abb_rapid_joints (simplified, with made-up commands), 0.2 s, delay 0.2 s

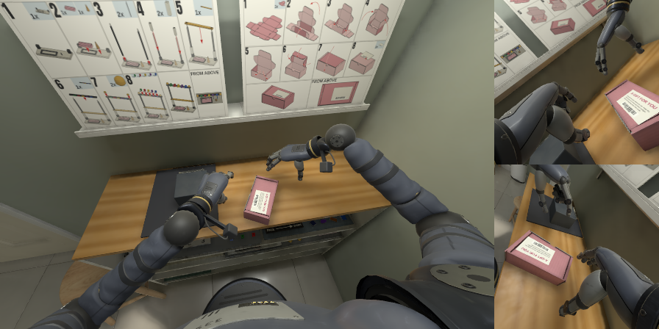R joints 30 52 -27 114 78 -72 -22, 479 -204 946, 2 6 -100, 50 86 7, 96, tips 15 -12 123, 21 106 124, 4 106 126, -12 107 121, -28 104 103. L joints 15 27 -50 135 -9 -63 39, 443 5 952, 47 -25 -85, -75 39 -53, 42, tips 15 -8 124, 15 -85 126, 7 -44 74, -10 -40 66, -21 -39 60. Torso joints 713. Base. Head -9 49. Camera 127 -12 1422, 65 -10 -75, -15 -99 0
T_ROB_R: MoveAbsJ [29.6,51.8,-27.0,113.6,78.0,-71.7,-22.1], v10, fine, tool0;
T_ROB_R: g_MoveTo 96.0;
T_ROB_R: Set_thumb [14.9,-12.5,122.5];
T_ROB_R: Set_index [21.3,106.1,123.9];
T_ROB_R: Set_middle [4.2,106.3,125.5];
T_ROB_R: Set_ring [-12.4,106.8,121.4];
T_ROB_R: Set_little [-28.0,103.7,102.6];
T_ROB_L: MoveAbsJ [14.8,26.7,-49.9,134.7,-8.6,-62.7,38.5], v10, fine, tool0;
T_ROB_L: g_MoveTo 41.9;
T_ROB_L: Set_thumb [15.0,-7.7,124.3];
T_ROB_L: Set_index [15.4,-85.5,125.7];
T_ROB_L: Set_middle [6.6,-43.8,74.0];
T_ROB_L: Set_ring [-9.7,-40.2,65.9];
T_ROB_L: Set_little [-21.3,-39.3,59.8];
Set_torso [713.2];
Set_base [0.0,0.0,0.0];
Set_head [-8.7,48.8];

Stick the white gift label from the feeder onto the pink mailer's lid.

Stop;
